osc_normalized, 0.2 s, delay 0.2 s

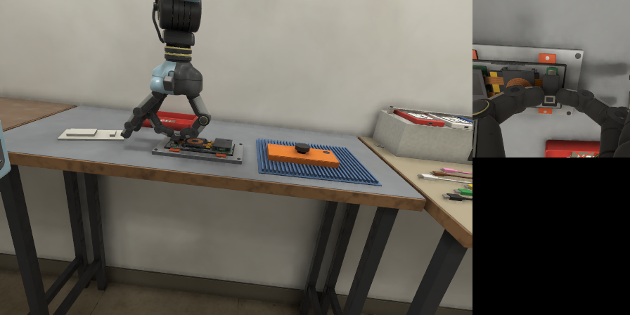R 541 -286 33, -1 0 -100, 24 97 0, 15, tips 0 -21 158, 30 112 166, 0 17 160, -30 112 167. Camera -128 -285 254, 90 -21 -37, -19 -98 10

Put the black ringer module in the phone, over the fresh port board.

[0.005, -0.003, -0.003, 0.000, 0.000, 0.000, 0.84, 0.000, 0.000, 0.000, 0.000, 0.012, -0.006, 0.000, 0.000, 0.000, 0.000, 0.007, -0.002]
